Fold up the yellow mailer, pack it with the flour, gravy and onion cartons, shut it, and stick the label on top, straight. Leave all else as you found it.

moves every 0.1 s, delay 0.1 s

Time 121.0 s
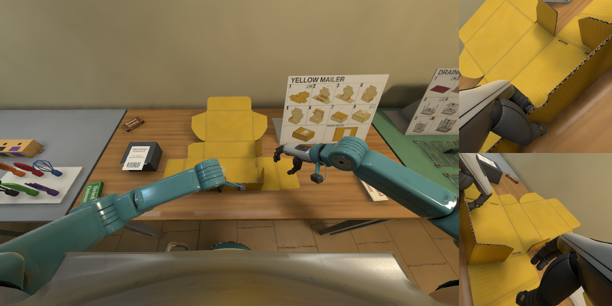C555 R550627325489599502449493586051t515514625i521580625m504579626e619579251 L490642308500597475501475403000t514462623i520449624m503449624e421598272 E500555

R504511501507519499500 Li499514493m501507497
R504511500506519500500
R504510499505519502500 Lt502471486i496511495
R504509498505518503500 Li494508496
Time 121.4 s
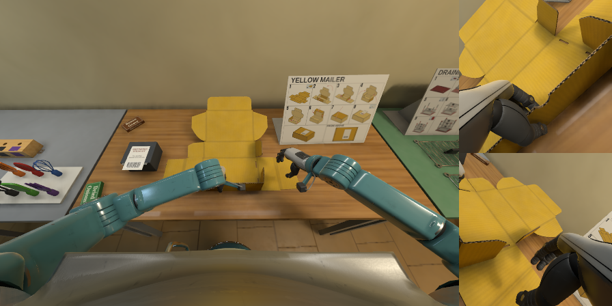C555 R552631325492599514475485596051t515514625i521580625m504579626e614588242 L490642308500597475501475403000t516462623i526450624m504449623e421598272 E500555

R503508496504518506500 Li495510496
R502506495504517509500 Li497514493m501507496
R501505494503515511500
R501504493502514513500
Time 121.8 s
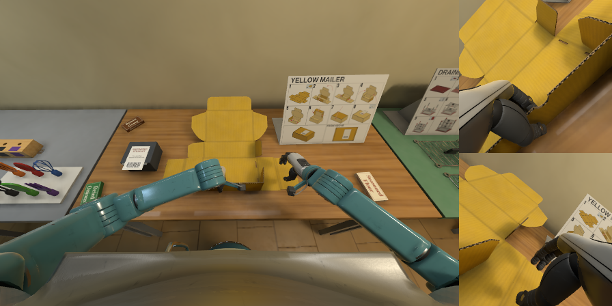C555 R553634324487597521499478598051t515514625i521580625m504579626e609593235 L490642308500597475501475403000t515462623i523449625m504449624e421598272 E500555

R501503492502513514500e490506476 Lt503471486i496513494
R501502492502513515500e490505476
R500502492502512515500
R500502492502512515500 Lt505472486i499516492m500508496
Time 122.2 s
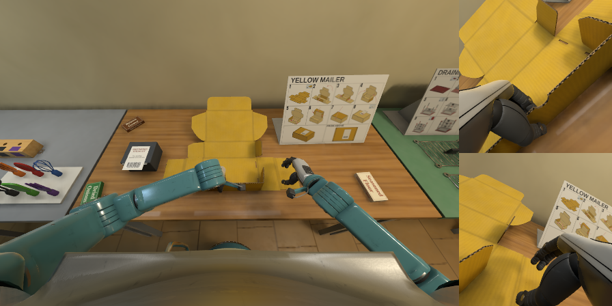C555 R553635320473592528522478595051t515514625i521580625m504579626e605597225 L490642308501597475501475403000t514462623i521449624m505449623e421598272 E500555

R500502492502512515500
R500502491502512515500
R499503491502512516500
R499503491502513516500
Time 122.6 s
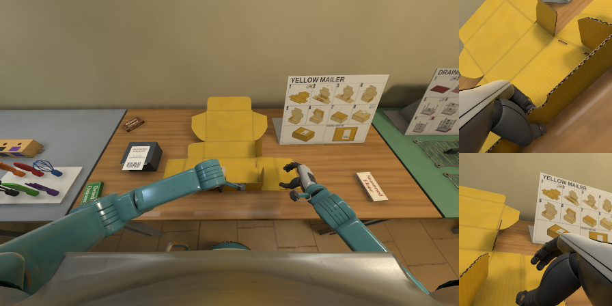C555 R552635317458583536543483589051t515514625i521580625m504579626e598599214 L490642308501597475500475403000t514462623i520449624m505449623e421598271 E500555

R499503491502513515500
R499502489502512515500
R498501487502512515500
R498500485502512515500 L499506499
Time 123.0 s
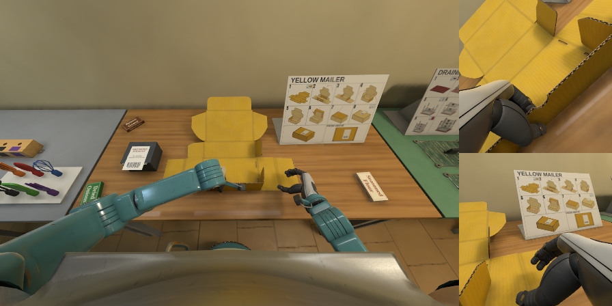C555 R552635312447569549563494577051t515514625i521580625m504579626e583600199 L490642308501597475500475403000t514462623i520449624m505449623e421598271 E500555

R497499482502512515500 L498500500497500501500
R497499479502512515500 L498493502494500501500
R497498478502512516500 L499487505493500500500
R496498478502512516500 L500483507492500500500
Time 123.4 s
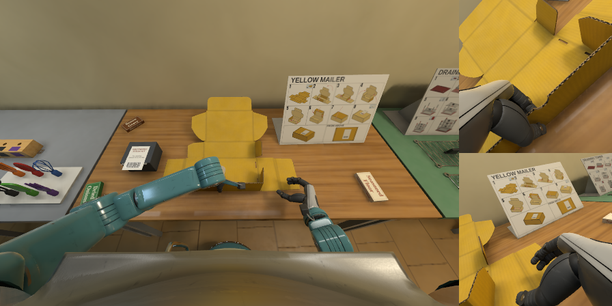C555 R550634304443555560576508565051t515514625i521580625m504579626e569596187 L490640308500595470501470405000t514462623i520449624m505448624e422597273 E500555

R496499479502512515500 L501483507491500500500
R496500479502512515500e469483480 L501483508490500500500
R496509484502511514500e476488488 L500483508491500500500
R496519492502509512500e480497498 L500484507491500500500
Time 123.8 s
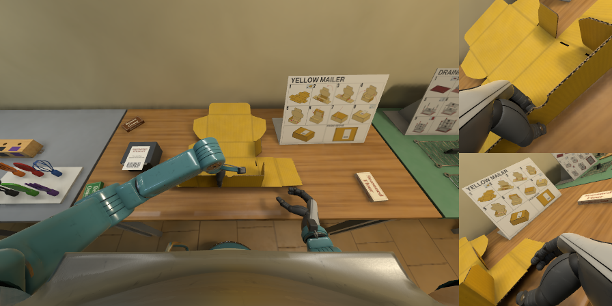C555 R549633296443540572582525551051t515514625i521580625m504579626e557590179 L490633311501591458501458409000t514461623i520449624m505448624e425594278 E500555

R494517505501506508500e487507508 L500490504
R492509518e495514515 L500495502497500500500
R490503524e500517520 L500499500t506472486
R490502525e503517521
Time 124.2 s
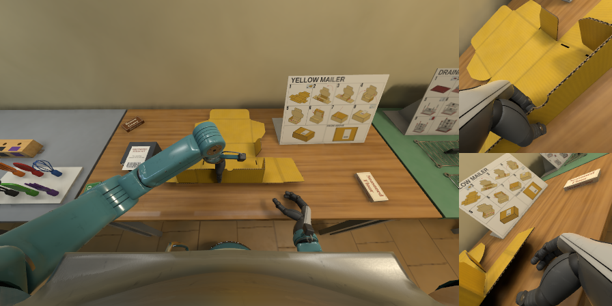C555 R547639298445534576583532545051t515514625i521580625m504579626e553593182 L490629312501588452500452412000t514461623i520449624m505448624e426593280 E500555

R490502525e504517522
R491502525e505516522
R494501517502496496500e512511516 L500506498503500501500
R498500507504492492500e518505507 L500513495506500501500
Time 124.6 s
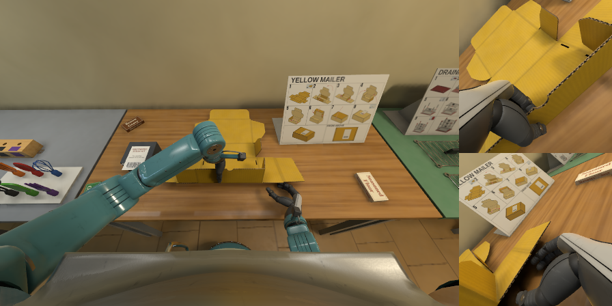C555 R542639309445534576583532545051t515514625i521580625m504579626e554600191 L490629312501588452500452412000t514461623i520449624m505448624e426593280 E500555

R500500500505490490500e519501501 L500517493508500500500
R500499499506489489500 L500518493508500500500
R499499499506489489500 L499518493508500500500
R500499500506489489500i500499500 L500518493508500500500
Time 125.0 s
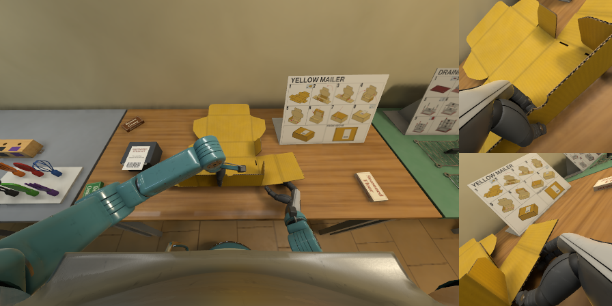C555 R542640310440537571580517558051t515514625i521580625m504579626e561601193 L490635310500593462501462407000t514461623i520449624m505448624e424595276 E500555

R500498500506489489500 L500519493507500500500
R500498500506490490500 L500519494506500500500
R500499500504493493500 L499513496
R500499500502497497500 L499508497500500501500
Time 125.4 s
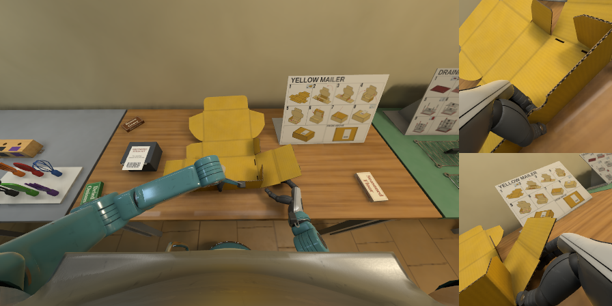C555 R541639310435540565571500571050t515514624i521579625m504579626e568601194 L490642309501596474501474404000t515462623i520448624m505448624e421598271 E500555

Ri501500500
hold
R500500501500499500500t500499500i501502500m500502500 Lt507472486
R499497501500494501500t500494500i501508500m500507500
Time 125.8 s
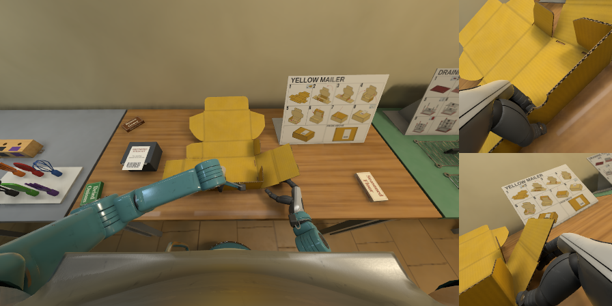C555 R541639310435541564569497572050t515514624i521579625m504579626e569601194 L490642309500597475501475403000t515461623i520449624m505448623e421599271 E500555

R499494501500487502500t500488500i501516500m500512500
R498492502500483502500t500484500i502522499m500516500
R498492502500482502500t501484500i501522498m500517500
R498493502500481502500t500485498i502521494m500515499
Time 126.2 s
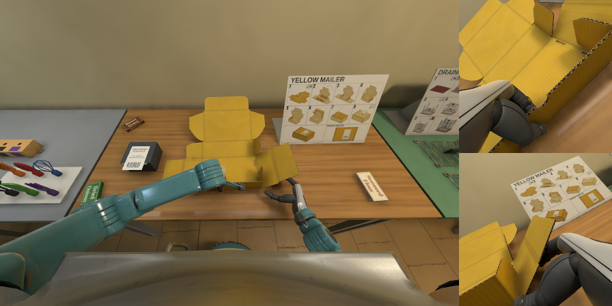C555 R540637310423539550554498584082t515500625i521599625m504594626e591598202 L490642309500597475501475403000t515461623i520449624m505448623e421599271 E500555

R498494503499481502500i501514494
R497494504498482502500
R496495505497482502500i501501499
R496496506497482502500i501495503
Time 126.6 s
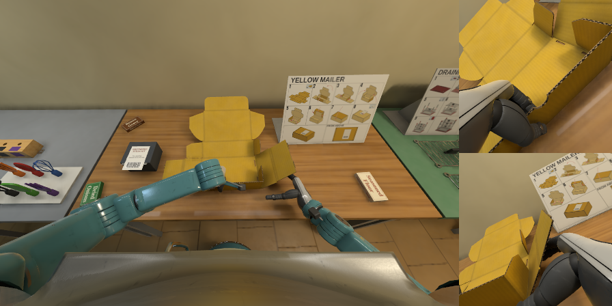C555 R539634310412537530533501594096t515489623i521615619m504606625e606593214 L490642309500597475501475403000t515461623i520449624m505448623e421599271 E500555

R495496506497482502500i501491504
R495496506497482502500i501487505
R495497506497482502500i500487504
R497498504497487501500i500486505
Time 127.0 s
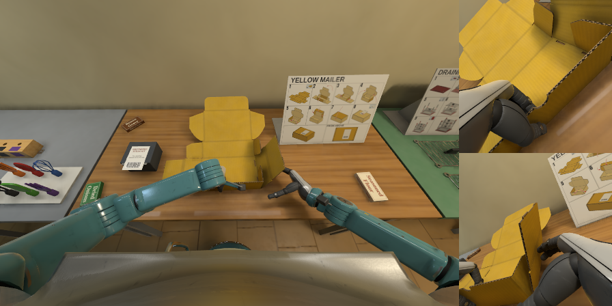C555 R537632311407535505508506600096t515488623i522610622m504606625e618584233 L490642309500597475501475403000t515461623i520449624m505448623e421599271 E500555

R499499502i500487504
Ri500488503
Ri500493501
R499500500i500496501
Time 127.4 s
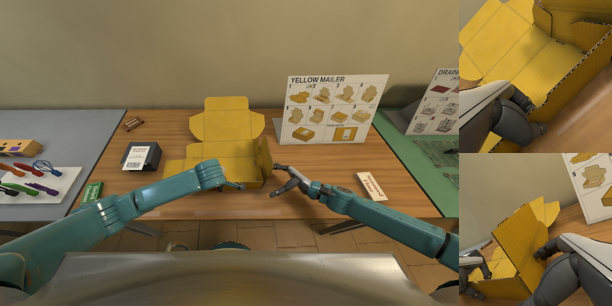C555 R536632312406534494497509600096t515488623i521596627m504606625e620581241 L490642309500597475501475403000t515461623i520449624m505448623e421599271 E500555

Ri500497501
hold
Ri500499500
Ri500501499
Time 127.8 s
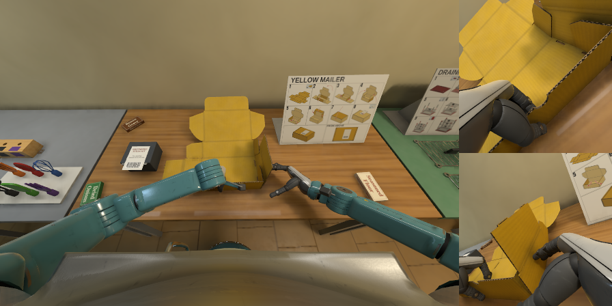C555 R536632312406534494497509600096t515488623i521594627m504606625e620581241 L490642309500597475501475403000t515461623i520449624m505448623e421599271 E500555

Ri500502499
hold
Ri500502499
hold
Ri500502500
Ri500501500
Ri500500501
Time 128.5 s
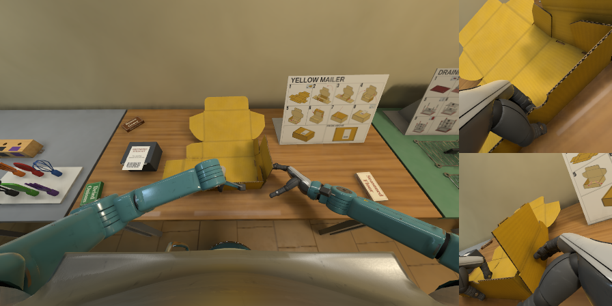C555 R536632312406534494497508600096t515488623i521597626m504606625e620581241 L490642309500597475501475403000t515461623i520449624m505448623e421599271 E500555

Ri500499500
Ri500498500
R498500509497500500500 L499509497497500500500
R496499523491501501500i501496501 L499512498496500500500
R495498534486502501500 L499514498495500500500t504472487i499518491
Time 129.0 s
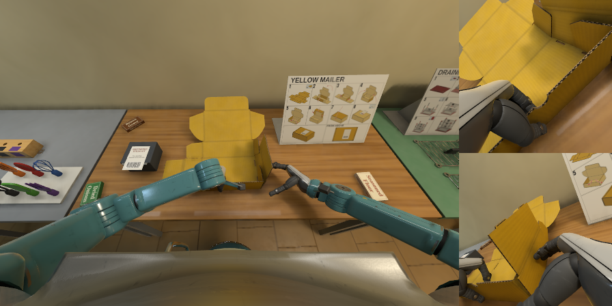C555 R536632315406534493497512599096t515488623i520594626m504606625e620580243 L490643309501597475501475403000t515462623i520449624m505449623e421599271 E500555

R495498538485502501500i501498501
R497500539485502501500
R500503539486501502500i501501500e487483547
R502505539487499503500i501503499e483484545
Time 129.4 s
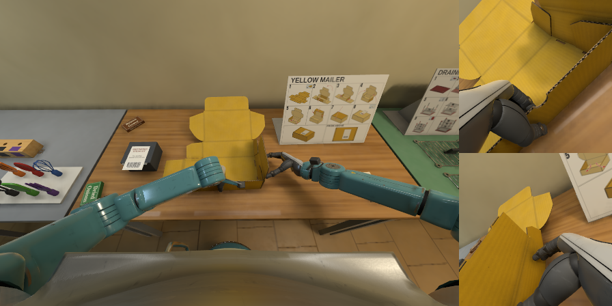C555 R534631330405529489499533594096t515488623i521592627m504606625e618574261 L490643309501596473501473404000t515463623i521450624m505450622e421598272 E500555

R502506539488499503500i500504499e478486544
R502506539487499503500t501500500e473487542
R502506539487499502500i500508498e467490540
R499505535489497503500i500510498e461497535
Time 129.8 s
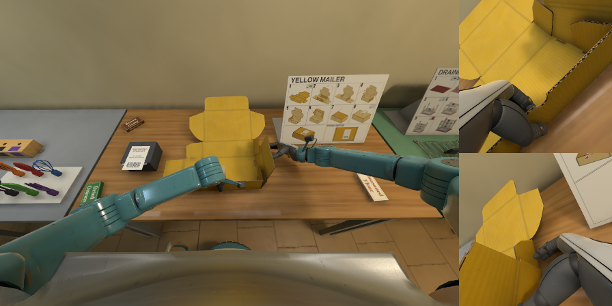C555 R535633346404522482495550586096t514487622i521596626m504606625e609568280 L490643309501596473501473404000t515463623i521451624m505450622e421598271 E500555

R494506528490495505500e452506531
R489504518493491505500i500504499e446511525
R485500506497487504500t502502501e448515517
R485496495501486502500e468508509
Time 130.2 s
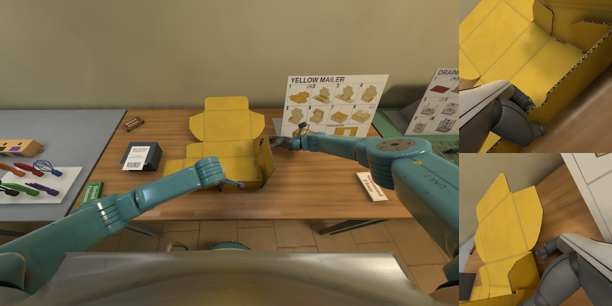C555 R531634355406512467480560578096t515487623i521605624m504606625e583572295 L490643309501596473501473404000t515463623i521451624m505450622e422598271 E500555

R491494486503488498500t502502500
R497492481504491496500
R499492477505495498500t500500499
R500492476506499501500t501500500
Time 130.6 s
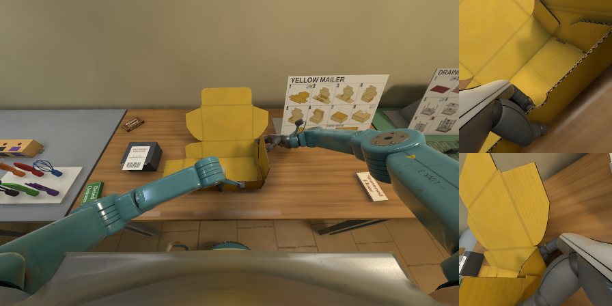C555 R529631349412516456472557577096t516490623i521606624m504606625e586567296 L490643309501596473501473404000t515463623i521451623m505450622e421598271 E500555

R500492476507502503500t501500500
R500493481505502503500t500502500
R499497490502501502500
R499499497t500503500
